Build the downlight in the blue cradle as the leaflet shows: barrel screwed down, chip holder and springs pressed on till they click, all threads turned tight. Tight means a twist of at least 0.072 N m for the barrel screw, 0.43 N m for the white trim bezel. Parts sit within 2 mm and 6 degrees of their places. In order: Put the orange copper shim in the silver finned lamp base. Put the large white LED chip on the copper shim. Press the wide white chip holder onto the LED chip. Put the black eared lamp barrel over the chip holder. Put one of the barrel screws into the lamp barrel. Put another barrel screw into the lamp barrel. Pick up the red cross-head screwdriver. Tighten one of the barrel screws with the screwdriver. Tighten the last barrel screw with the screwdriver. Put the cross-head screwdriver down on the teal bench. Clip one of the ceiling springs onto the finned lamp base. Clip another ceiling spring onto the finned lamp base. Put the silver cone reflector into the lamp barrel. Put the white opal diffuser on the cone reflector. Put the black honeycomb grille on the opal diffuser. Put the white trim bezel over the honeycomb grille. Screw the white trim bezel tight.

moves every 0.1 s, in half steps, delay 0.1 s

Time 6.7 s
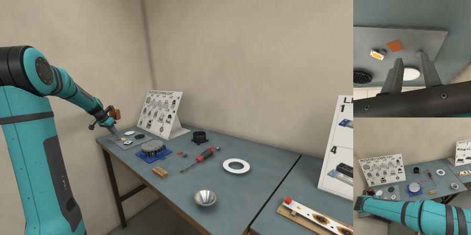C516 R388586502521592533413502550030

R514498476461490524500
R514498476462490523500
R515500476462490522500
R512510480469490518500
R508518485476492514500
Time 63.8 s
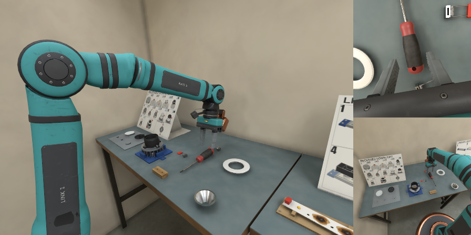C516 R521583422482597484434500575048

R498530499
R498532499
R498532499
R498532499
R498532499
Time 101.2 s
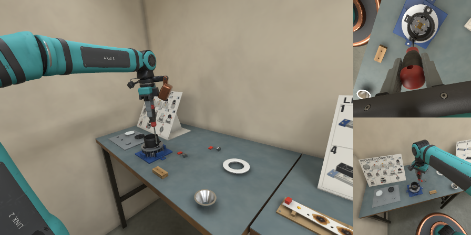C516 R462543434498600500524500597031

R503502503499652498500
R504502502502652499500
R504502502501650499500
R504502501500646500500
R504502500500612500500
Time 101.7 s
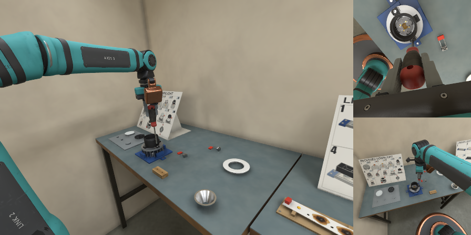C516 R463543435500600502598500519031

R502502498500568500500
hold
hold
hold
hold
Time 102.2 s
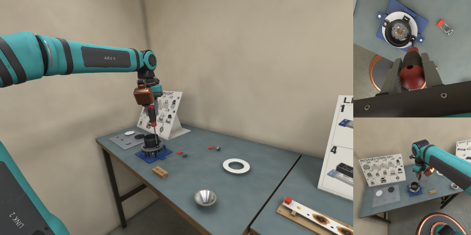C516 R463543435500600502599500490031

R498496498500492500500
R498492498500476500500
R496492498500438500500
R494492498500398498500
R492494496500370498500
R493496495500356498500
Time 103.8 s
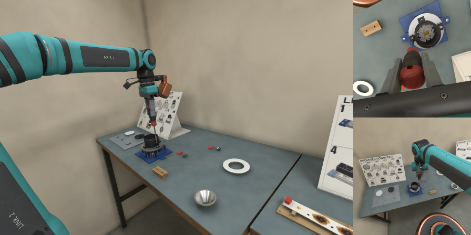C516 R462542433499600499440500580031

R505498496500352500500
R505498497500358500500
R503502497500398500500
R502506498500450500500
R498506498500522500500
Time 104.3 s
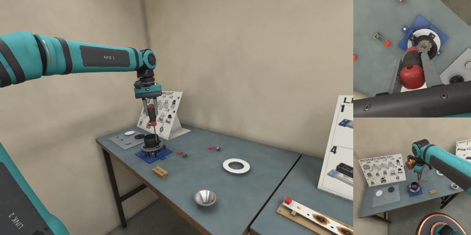C516 R463542433501600499400500495031

R496504500502580500500
R494504499502618500500
R492502500502634500500
R492502502502640500500
R494502502502642499500
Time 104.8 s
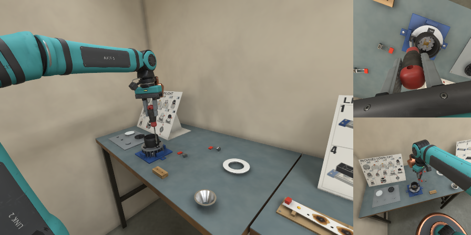C516 R463543433500600499408500539031

R495502503500642500500
R496502504500642500500
R497502505500642500500
R498502506500644500500
R499502506500644500500
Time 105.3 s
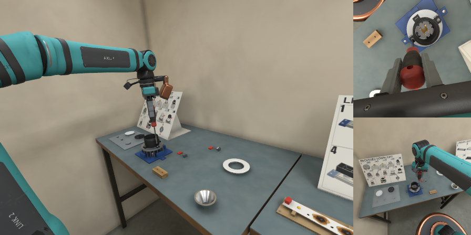C516 R462543434499600500481500598031

R500502504500644500500
R501500504500642500500
R502500504500634500500
R501500502500598500500
R500500500500556500500
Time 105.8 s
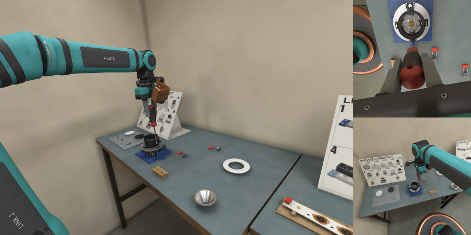C516 R462543435499600501571500571031

hold
hold
R500500500500504500500
hold
hold
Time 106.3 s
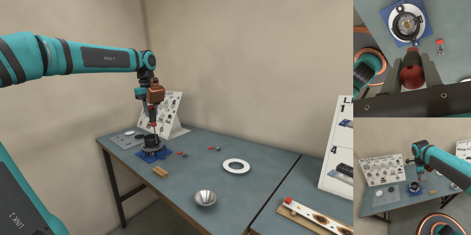C516 R462543435499600501586500552031

hold
R501502498501536498500
R501502498501572498500
R503502499501602498500
R504502500500608500500
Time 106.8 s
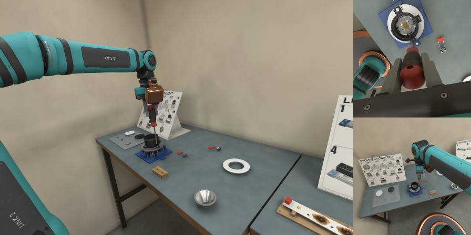C516 R463543435500600501592500539031

R502502499500582500500
hold
hold
hold
R500502498500506500500
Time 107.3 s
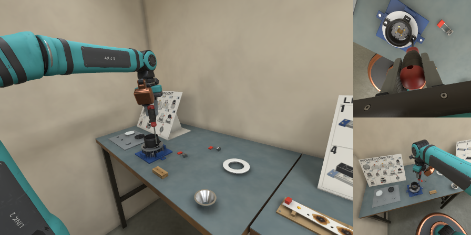C516 R463543435500600501600500492031

hold
hold
R498500498500490500500
R498498498500478500500
R498494498500478500500
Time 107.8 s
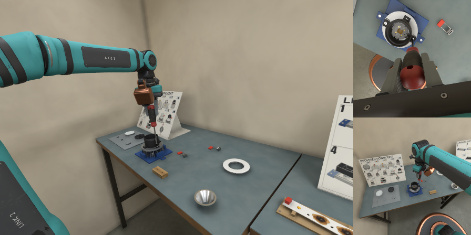C516 R463543435500600501600500491031

R498490498
R498484498
R498482498500498498500
R498486498500498498500
hold
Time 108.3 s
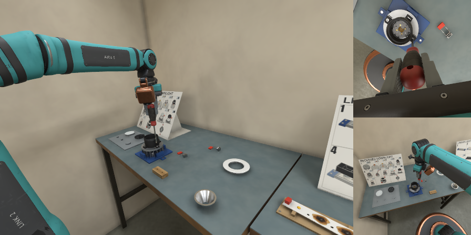C516 R463542435500600501600500501031

hold
R500496500
hold
hold
R498482498
R498464498
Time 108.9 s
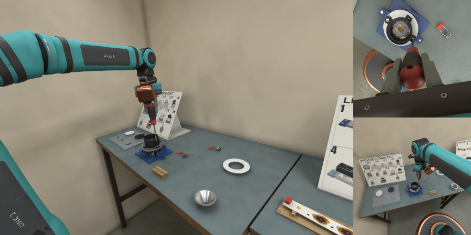C516 R463541435500600501600500501031

R498444498502496500500
R498434498500488500500
R496436502500458500500
R492448506500424500500
R487466511500390500500
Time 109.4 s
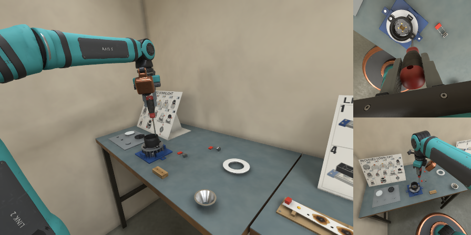C516 R463531435500600501600500508031

R485482511500368500500
R484492513500358500500
R486496512500354500500
R485498513500352500500
R485498513500352500500
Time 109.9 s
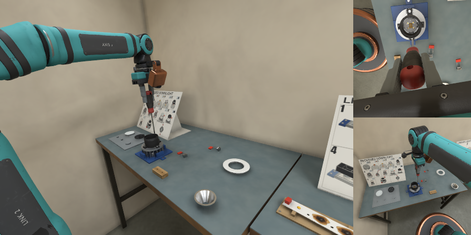C516 R460527438499600501549500587031

R486498513502352499500
R486498513502352500500
R486498512500352500500
R485498513500352500500
R485498513500352500500
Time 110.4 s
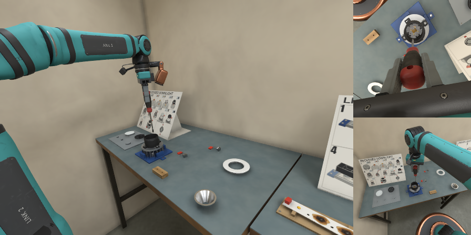C516 R458527441499600500459500591031

R485498514500352500500
R485496513500352500500
R487498513500350500500
R487498513500350500500
R488498514500352500500
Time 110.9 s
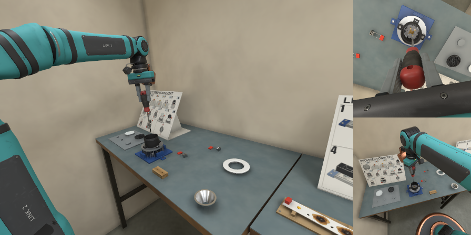C516 R455527444500600498401501512031

R487498513500352500500
R485498514500352500500
R486498513500352500500
R485498514500352500500
R487498515500352500500
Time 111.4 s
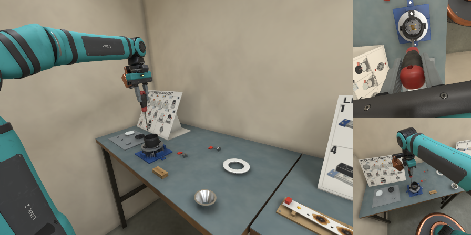C516 R453528447502600500440501420031

R487498515498352501500
R487500513498352500500
R486508512498356500500
R488530512500374500500
R490552509500398500500
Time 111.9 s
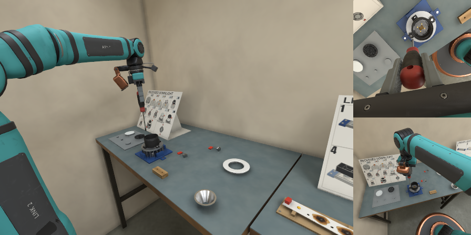C516 R450528450501600500537500407031

R492562505500434500500
R496556502
R497538497
hold
hold
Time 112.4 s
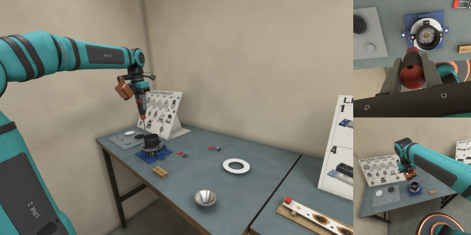C516 R449539452501600501575500434031

R499498498
hold
R499496498500498500500
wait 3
R502504499502500499500
R502508499
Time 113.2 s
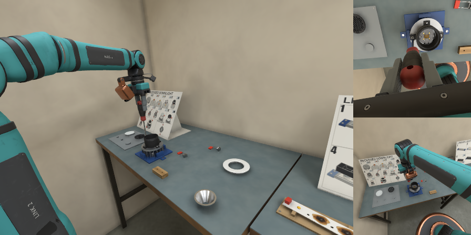C516 R449540452501600501576500435031

R502512499
R500512500
hold
R499504498
hold
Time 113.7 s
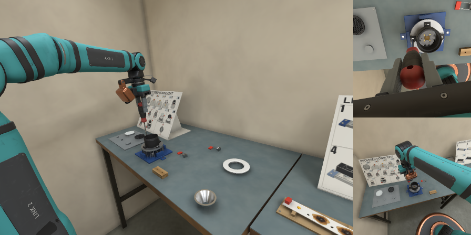C516 R449542452501600501576500435031

hold
R500502497500544500500
R502502496500588500500
R503502494500626500500
R502502491503640500500
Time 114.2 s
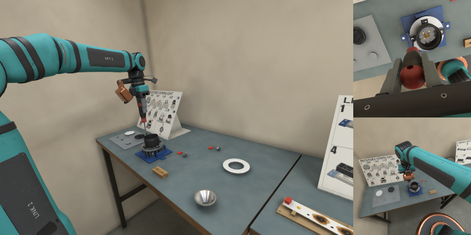C516 R449542452502600501556500417031

R500502491503644499500
R499502491502646501500
R499502494502646500500
R497502494502646500500
R496500493502644499500
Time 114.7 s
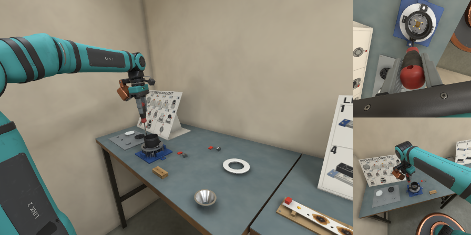C516 R450542451502600499460500408031

R494500494502644499500
R493500495503644500500
R494500498503644500500
R495500497503644499500
R494500498502644499500
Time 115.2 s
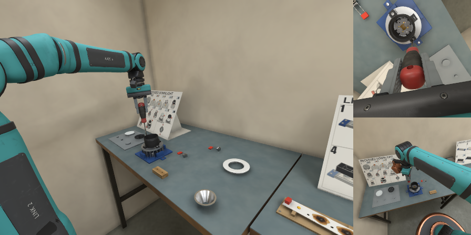C516 R449542450500600498401500484031

R494500500502644498500
R494500501502646498500
R494500502502646499500
R495500503502646499500
R497500503501644499500
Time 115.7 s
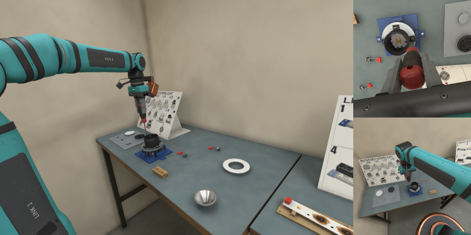C516 R448542450498600498434500575031

R499500504501644498500
R500500504501644498500
R501500504500644498500
R502500504500644498500
R503500504502644498500
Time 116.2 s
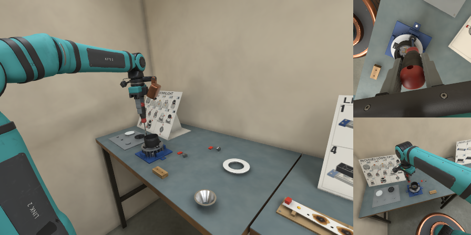C516 R447542452498600500528500596031

R503500503501644497500
R504500502501644497500
R504500501501644499500
R504500501500612500500
R503500499500568500500
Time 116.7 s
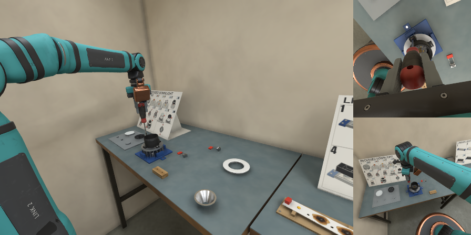C516 R448542452500600502596500528031

R502500498500530500500
R500500498
hold
hold
R498496498500490498500
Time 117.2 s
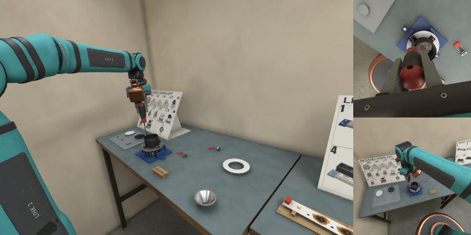C516 R448542453500600502600500507031

R498492498500474498500
R496492498500436498500
R496492496500400498500
R495494495500372498500
R494496494500360500500
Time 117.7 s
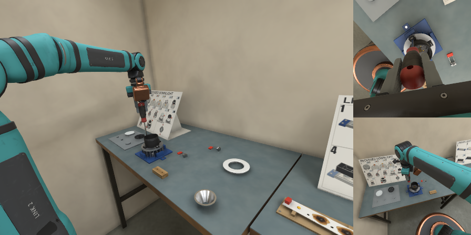C516 R448542453500600501591500542031

R494498494500358500500
R495498493500356500500
R497498492500356500500
R498496492500356500500
R500496492500356500500
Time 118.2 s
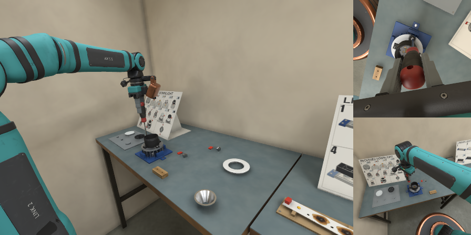C516 R447542452499600500513500599031

R502496492500356500500
R503498492500356500500
R503498493500356500500
R504498493500356500500
R503498494500356500500
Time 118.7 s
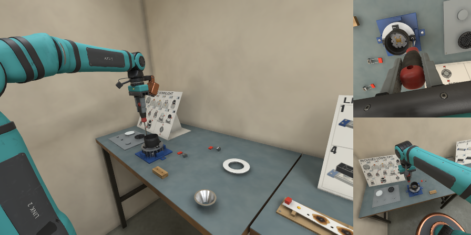C516 R448542451499600499424500564031

R505498497500356500500
R504498498500356500500
R504498499500354500500
R504498500500354500500
R504498501500354500500
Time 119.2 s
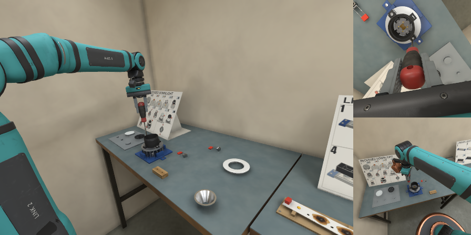C516 R449542451501600499408501460031

R504498502500356500500
R503498502500356500500
R503498503500356500500
R501498502499356498500
R499498503499358498500
